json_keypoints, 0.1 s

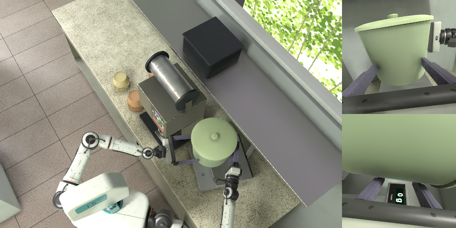R 510 -538 1167, 100 3 1, -1 -9 100, 80. L 467 -326 1141, 35 -93 -15, -94 -35 0, 128. Camera -201 -311 2799, 46 8 -89, 19 -98 1
{"right": {"points": [390.1, -541.3, 1166.1, 510.4, -533.4, 1117.7, 509.7, -541.9, 1216.9]}, "left": {"points": [425.5, -215.3, 1158.3, 398.2, -352.5, 1140.6, 536.7, -300.3, 1140.9]}}

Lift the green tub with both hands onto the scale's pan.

{"right": {"points": [400.3, -545.6, 1137.6, 519.7, -533.1, 1087.8, 520.4, -541.8, 1187.1]}, "left": {"points": [435.3, -237.3, 1134.5, 406.4, -373.8, 1114.5, 545.4, -322.8, 1113.5]}}
